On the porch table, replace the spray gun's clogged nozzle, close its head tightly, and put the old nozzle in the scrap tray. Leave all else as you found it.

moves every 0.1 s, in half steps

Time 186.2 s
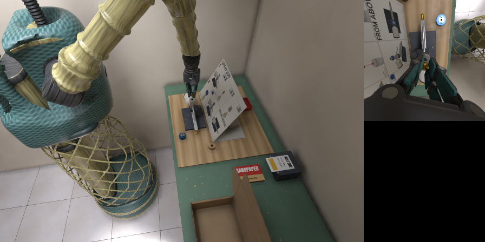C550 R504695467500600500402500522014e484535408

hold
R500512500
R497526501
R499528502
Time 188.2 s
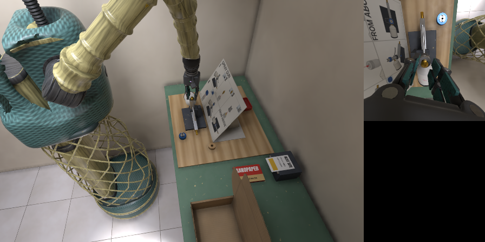C550 R504700467500600500402500522030e485537412

R490454479500496500500e481472450
R483466455500492500500e481472445
R472490432500488500484e483478449
R468520423500484500500e492492471
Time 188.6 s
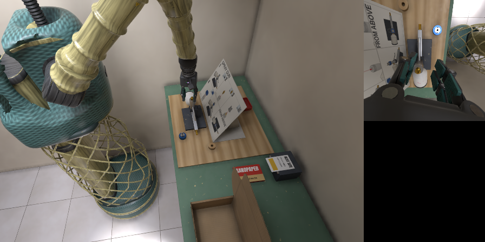C550 R499694455500600500401500515046e481531401

R466548426500482500500e505506503
R468568436498482499510e514518539
R474574446498482499500e517524572
R480562460499484502500e512522578
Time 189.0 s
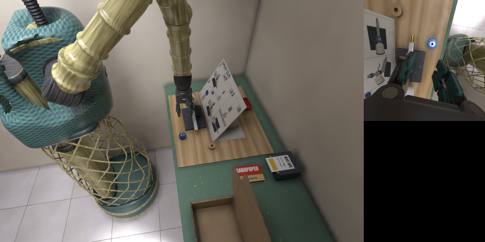C550 R492708442500600500400500501056e484534407

R487542478500490500500e507518566
R489536481498492499490e506520559
R491534482498492499500e506520559
R490536484500494500500e515528537
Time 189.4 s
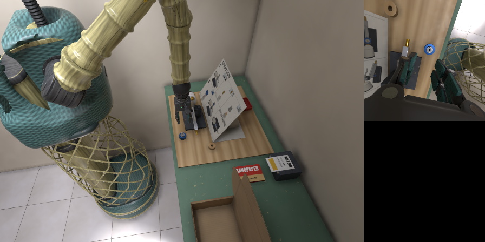C550 R490717437500600500400500494046e485539420

R489542483500494500500e539542473
R489548478500492500500e554558429
R491550478500492500500e553562424
R491546482500492500500
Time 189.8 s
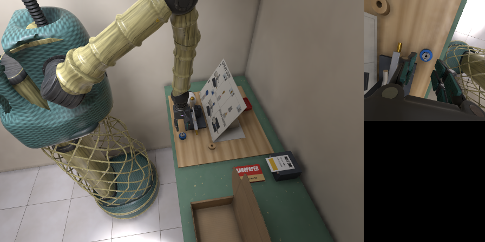C550 R488727433499600500401499489046e495550411

R491538486500494500500
R495522493
R496510498
hold
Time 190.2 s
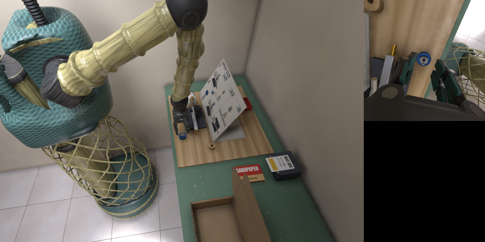C550 R487732432499600500401499487046e500558403

hold
hold
R499508502500500500480
R501520503
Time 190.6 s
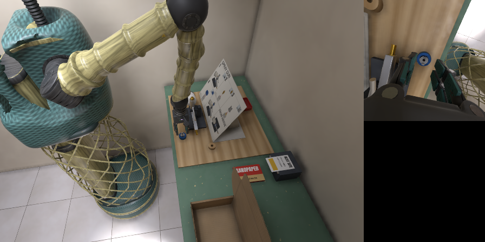C550 R487733432499600500401499487038e501559402

R502532501
R502536501
R500528500
R497518501
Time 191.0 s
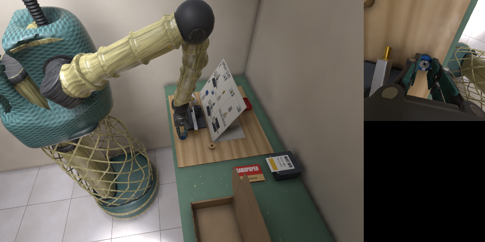C550 R487740432499600500401499487026e504567400

R497508501
hold
hold
R500498500501498498474
